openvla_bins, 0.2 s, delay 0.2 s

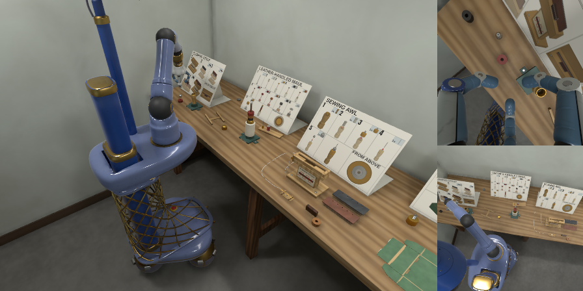R -251 -415 1747, 2 64 77, 86 38 -34, 43, tips 0 -30 132, 26 15 133, -26 15 133. Base. Camera 1659, -3 -80 -60

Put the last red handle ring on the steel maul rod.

124 146 153 128 127 127 79 128 128 128 128 128 128 128 128 128 128 128 128
